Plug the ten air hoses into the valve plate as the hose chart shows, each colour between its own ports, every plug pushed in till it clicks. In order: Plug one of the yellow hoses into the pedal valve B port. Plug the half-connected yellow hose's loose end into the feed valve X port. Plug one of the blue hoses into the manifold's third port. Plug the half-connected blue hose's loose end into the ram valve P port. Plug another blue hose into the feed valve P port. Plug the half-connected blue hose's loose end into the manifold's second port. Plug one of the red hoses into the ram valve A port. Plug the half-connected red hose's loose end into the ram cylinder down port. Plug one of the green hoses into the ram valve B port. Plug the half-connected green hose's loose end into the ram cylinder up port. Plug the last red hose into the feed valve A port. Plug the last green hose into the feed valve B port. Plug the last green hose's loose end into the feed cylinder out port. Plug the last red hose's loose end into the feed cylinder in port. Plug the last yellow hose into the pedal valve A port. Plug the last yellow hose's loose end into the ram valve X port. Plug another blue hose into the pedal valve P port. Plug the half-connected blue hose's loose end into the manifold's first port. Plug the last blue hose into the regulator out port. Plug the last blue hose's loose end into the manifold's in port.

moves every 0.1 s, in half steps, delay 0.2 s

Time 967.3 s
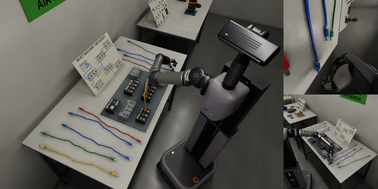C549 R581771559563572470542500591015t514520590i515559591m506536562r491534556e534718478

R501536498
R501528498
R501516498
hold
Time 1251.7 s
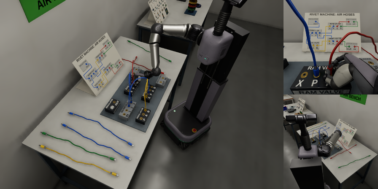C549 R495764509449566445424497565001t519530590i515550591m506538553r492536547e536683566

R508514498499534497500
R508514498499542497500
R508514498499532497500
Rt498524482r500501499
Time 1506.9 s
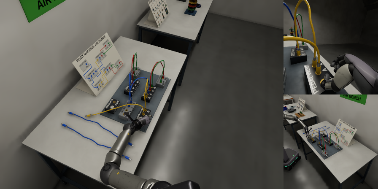C549 R517763432504568573596477516015t515520590i514559591m505537562r492534555e477721325

hold
hold
R498476499
R496452500497498501500
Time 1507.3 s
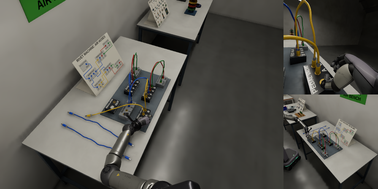C549 R517763432505568573596476516015t515520590i514559591m505537562r491534555e477721325

R493418500494496499500
R491394499491494499500
R490374501491494499500
R490364501491494499500
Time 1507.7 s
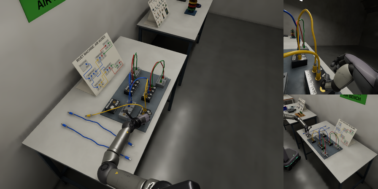C549 R516752433504570571595476519015t515520590i514559591m505537562r491534555e472711326

R489358503489494498500e482386503
R487358502489494498500
R487364502489494498500
R490372501491494499500
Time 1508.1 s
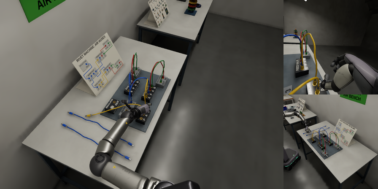C549 R514729433501574567594477523015t515520590i514559591m505537562r491534555e469691327

R491388499493496500500
R493408500494496499500
R496440500
hold
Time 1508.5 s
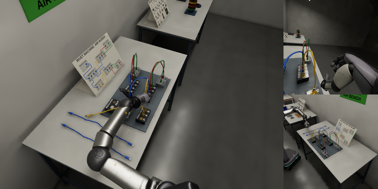C549 R512710433500577563594478527015t515520590i514559591m505537562r491534555e469678326

hold
hold
hold
B499498500
B496493500
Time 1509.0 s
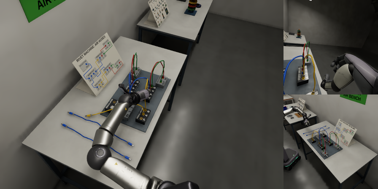C549 R511707434500578563593478528015t515520590i514559591m505537562r491534555e470676326

B491485500
R503500502 B486476500
B482468499
B478461499
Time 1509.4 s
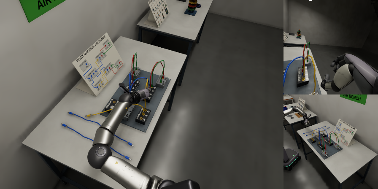C549 R513706437500578563593477528015t515520590i514559591m505537562r491534555e473676332

B474455499
B471450500
B469445499
B467441499
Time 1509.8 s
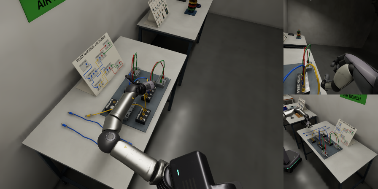C549 R521707455500578563593478528015t515520590i514559591m505537562r491534555e481676351

B465438499
B464437499
B463436499
B464437499
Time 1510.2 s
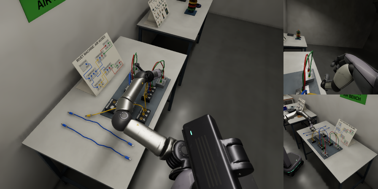C549 R533707482500578563594478528015t515520590i514559591m505537562r491534555e493676378

B465439499
B467442499
B469446499
B472451499
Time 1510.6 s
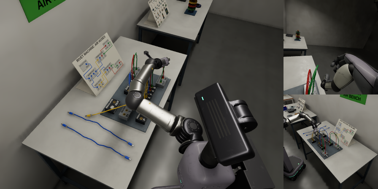C549 R547707509500578563594478527015t515520590i514559591m505537562r491534555e505676404

B476457499
B479463500
B483471500
B488479500
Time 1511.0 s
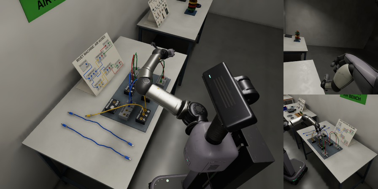C549 R557707530500578563594478527015t515520590i514559591m505537562r491534555e514676424

B493487500
B498493500
B508494500
B523488500
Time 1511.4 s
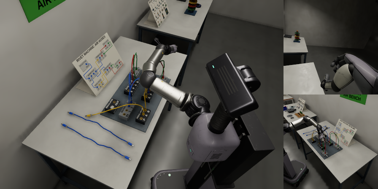C549 R560707538500578563594478527015t515520590i514559591m505537562r491534555e517676430

B536480500
B544475501
B546475501
B540478500
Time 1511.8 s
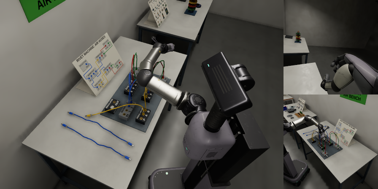C549 R550706542500578563594478527015t515520590i514559591m505537562r491534555e504676437

B529484500
B513492500
hold
hold
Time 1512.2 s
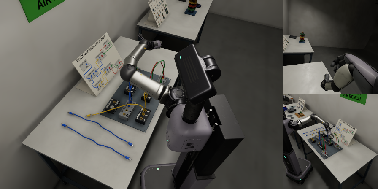C549 R532707550501578563594477527015t515520590i514559591m505537562r491534555e491676442

hold
hold
hold
hold
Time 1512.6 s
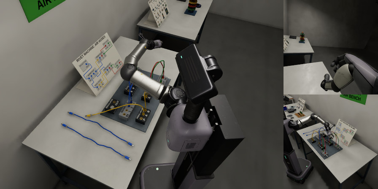C549 R534706549500578563594478527015t515520590i514559591m505537562r491534555e491676442

hold
R495490493492492498500
R483484485482482494500
R467484476471470490500
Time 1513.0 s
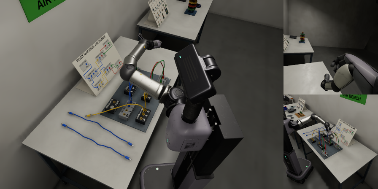C549 R534707549500578563594478527015t515520590i514559591m505537562r491534555e491675442

R458488469463460488500
R450496462458452485500
R445500459457448482500
R442504457458444480500
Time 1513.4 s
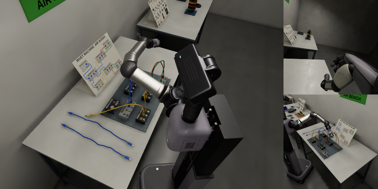C549 R527705545495589545584479550015t515520590i514559591m505537562r491534555e494663439

R440506456460442481500
R438508455463442481500
R437508454464440482500
R438508452467440481500
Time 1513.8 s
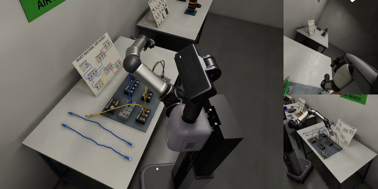C549 R519706538494597524564485575015t515520590i514559591m505537562r491534555e499651435

R436508451469438482500
R437510449472438481500
R437510449473436482500
R437510449476436481500
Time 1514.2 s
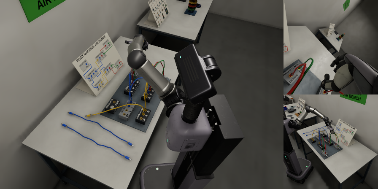C549 R507709529502600502529497596015t515520590i514559591m505537562r491534555e504643433

R437510449478436482500
R437512449478434482500
R436512447480434483500
R436514447481434484500
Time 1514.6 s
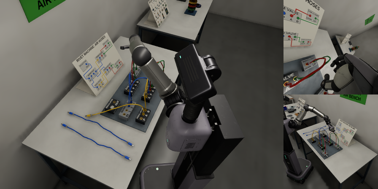C549 R498710521512599493497508600015t515520590i514559591m505537562r491534555e509638432

R437514445482434487500
R437514445482434487500
R440516444484432488500
R440518444485432489500
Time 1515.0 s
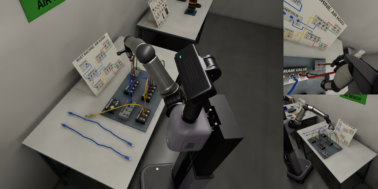C549 R488713512525596489461520590015t515520590i514559591m505537562r491534555e513636433

R441518442487432490500
R439518441487432490500
R440520440489432491500
R440520440488430493500
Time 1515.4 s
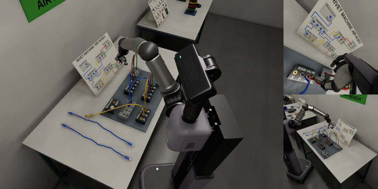C549 R476716502536593494429532562015t515520590i514559591m505537562r491534555e516635436

R443522439489430496500
R446522438489430496500
R446524438488432497500e497518526
R447524437489432498500e492522525
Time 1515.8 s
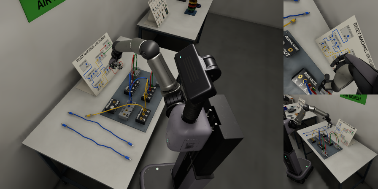C549 R468720494540591502413538532015t515520590i514559591m505537562r491534555e517637441

R447526437488432500500
R448528435490432501500
R450528434489432503500
R450530434491432504500
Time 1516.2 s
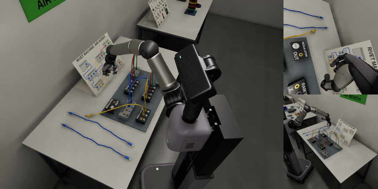C549 R459724484539591513408540493015t515520590i514559591m505537562r491534555e516640445

R451530432490432506500
R453532433489432507500
R456532433486432508500
R458534434487432511500
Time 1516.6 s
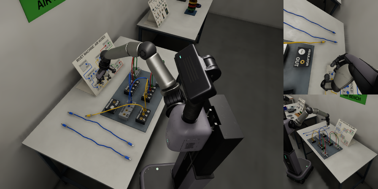C549 R450729474530593521418537456015t515520590i514559591m505537562r491534555e513646450

R458534434487432511500
R459536435487432514500
R461536436486432515500
R465538438485434517500
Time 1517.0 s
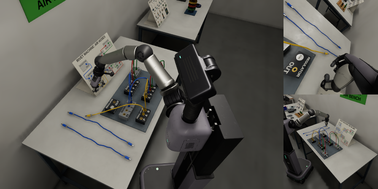C549 R442735463516596524440529425015t515520590i514559591m505537562r491534555e509654453

R467538441484434519500
R469542445483434520500
R472544449482434522500
R475548455481434524500
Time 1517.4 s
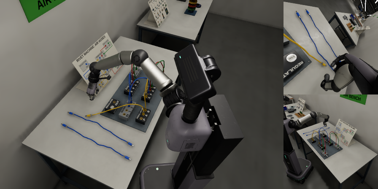C549 R435742453499598518471517406015t515520590i514559591m505537562r491534555e504664455

R480548463481440524500
R488536477484458519500
R495518488491478511500
R499504495497492505500
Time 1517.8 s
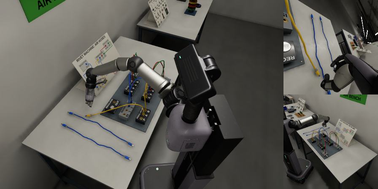C549 R430751445480598503509505400015t515520590i514559591m505537562r491534555e499676454

R502498497
hold
hold
hold
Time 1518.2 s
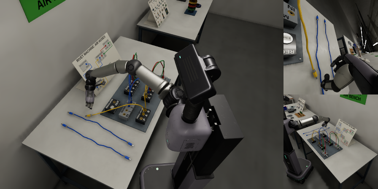C549 R429752444478598501512503401015t515520590i514559591m505537562r491534555e499677454

hold
R504496498
hold
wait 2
R500514496496486507500
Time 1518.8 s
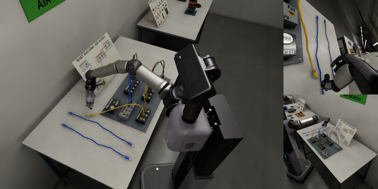C549 R430752444478598501512504401015t515520590i514559591m505537562r491534555e499677455

R497532494493474512500
R498544496491470516500
R497544498492474514500
R498528499
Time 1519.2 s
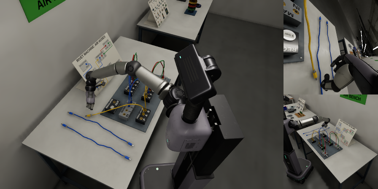C549 R429757444473596494524501403015t515520590i514559591m505537562r491534555e498681454

R501514498
hold
hold
hold
